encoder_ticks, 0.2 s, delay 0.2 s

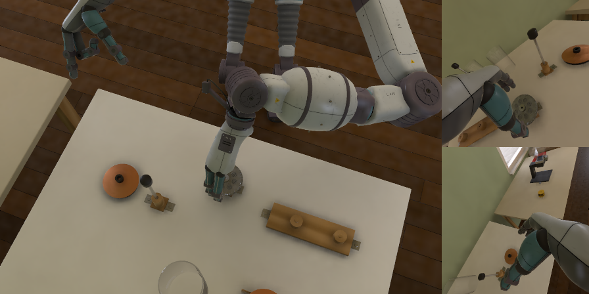R joints 117 79 -44 141 -108 108 -18, 584 -364 1140, 75 32 -58, 7 -91 -42, 86, tips 21 -14 152, 21 129 153, 9 55 95. L joints 111 26 -67 112 48 -94 58, 734 -62 925, 2 3 -100, -96 27 -1, 106, tips 21 5 153, 30 -121 154, 6 -121 155. Torso joints 291. Base. Camera 1139 17 2011, -40 -8 -92, -11 99 -4
3382,2950,1543,3647,822,3273,1845,86,21,-14,152,21,129,153,9,55,95,3309,2342,1288,3319,2598,980,2711,106,21,5,153,30,-121,154,6,-121,155,291,0,0,2048

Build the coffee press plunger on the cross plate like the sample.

3368,2956,1536,3652,803,3258,1834,77,21,-9,153,22,118,155,9,55,93,3302,2352,1297,3327,2597,985,2722,96,21,-2,153,30,-115,154,6,-116,155,291,0,0,2048
